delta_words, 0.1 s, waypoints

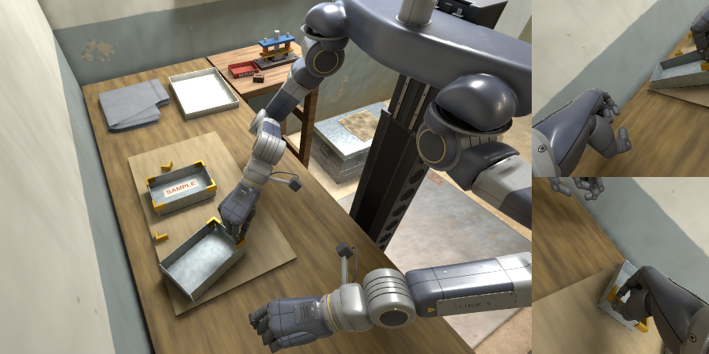R -69 680 440, -10 99 -12, -59 -16 -79, 0, tips 17 38 124, 16 56 126, 7 45 63, -10 43 56, -22 42 51. L 11 632 198, -34 94 -2, 94 34 6, 14, tips 18 -26 106, 17 -68 108, 6 -44 74, -10 -40 66, -21 -39 59. Base. Camera 761, 0 72 69, 100 0 0

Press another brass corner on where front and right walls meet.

R down 1 tipaway 1 ccw 2 open 1t501514495i502487495m500500500r500499500l500500500 L right 0 close 1t500499500i501501500m500500500r500500500l500500501 B500500500
